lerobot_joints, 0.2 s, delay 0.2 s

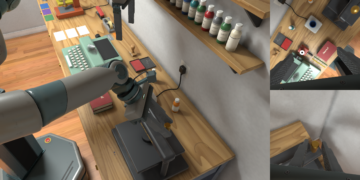R joints 99 11 -110 85 -122 59 -99, 804 26 348, 65 9 -76, 13 -99 0, 39. L joints -36 127 34 113 -65 73 -139, 524 382 442, 0 0 -100, 0 -100 0, 128. Torso joints 887. Camera 837 -371 943, -23 64 -74, 94 34 0
{"right_j1.pos": 99.3, "right_j2.pos": 11.1, "right_j3.pos": -110.1, "right_j4.pos": 84.8, "right_j5.pos": -121.5, "right_j6.pos": 59.4, "right_j7.pos": -99.1, "right_grip.pos": 30, "left_j1.pos": -35.5, "left_j2.pos": 127.2, "left_j3.pos": 34.4, "left_j4.pos": 112.6, "left_j5.pos": -64.6, "left_j6.pos": 72.8, "left_j7.pos": -139.4, "left_grip.pos": 100, "t1.pos": 886.5}

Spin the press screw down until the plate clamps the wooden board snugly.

{"right_j1.pos": 97.6, "right_j2.pos": 10.1, "right_j3.pos": -110.4, "right_j4.pos": 81.1, "right_j5.pos": -121.7, "right_j6.pos": 57.5, "right_j7.pos": -100.8, "right_grip.pos": 13, "left_j1.pos": -36.1, "left_j2.pos": 127.6, "left_j3.pos": 34.5, "left_j4.pos": 111.9, "left_j5.pos": -64.4, "left_j6.pos": 72.7, "left_j7.pos": -139.8, "left_grip.pos": 100, "t1.pos": 886.3}
